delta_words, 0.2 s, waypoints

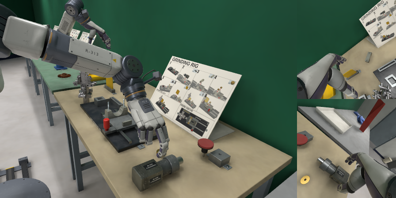R 20 345 494, 0 100 1, 62 1 -78, 75, tips 15 1 124, 24 92 126, 6 92 125, -10 40 66, -21 39 60. L -262 172 1116, 0 100 0, -83 0 -56, 96, tips 15 12 123, 21 -106 124, 4 -106 125, -13 -107 122, -28 -104 102. Base. Camera 466, 1 38 92, 100 -4 0

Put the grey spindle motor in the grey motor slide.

R right 10 down 23 near 9 cw 5 open 1i500500500m500500500r500500500l500500499 L right 0 tipaway 0 B500500500
